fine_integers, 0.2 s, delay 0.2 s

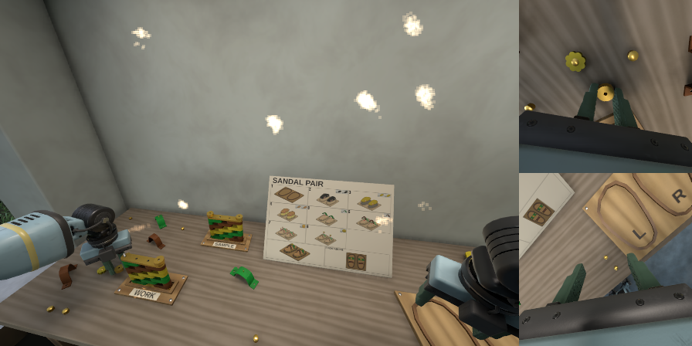R 425 -299 180, 23 -13 -96, -52 -86 -1, 66. L 497 542 18, -2 0 -100, 70 -71 -1, 24. Base. Camera 193 15 550, 89 15 -43, 16 -99 0
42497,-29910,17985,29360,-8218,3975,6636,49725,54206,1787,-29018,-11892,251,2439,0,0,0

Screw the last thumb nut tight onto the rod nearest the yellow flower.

42489,-29920,17998,29361,-8219,3979,6636,49624,53614,8260,-28052,-14065,153,6,-13,2,0
